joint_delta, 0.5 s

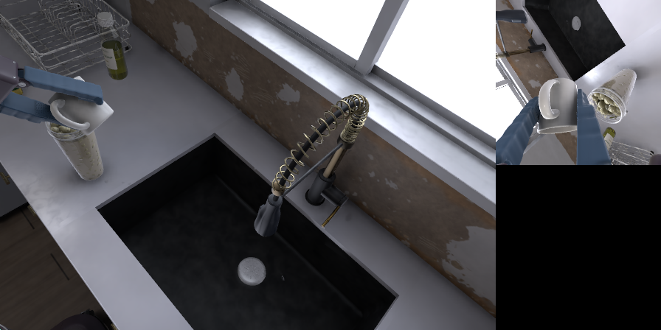R joints -33 0 -28 31 31 10 -37, 501 157 1170, 67 -22 -71, -60 40 -69, 81. Torso joints 226. Camera 372 -404 1714, 48 35 -80, 70 -70 12

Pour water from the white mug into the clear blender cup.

R450514444499470509576491
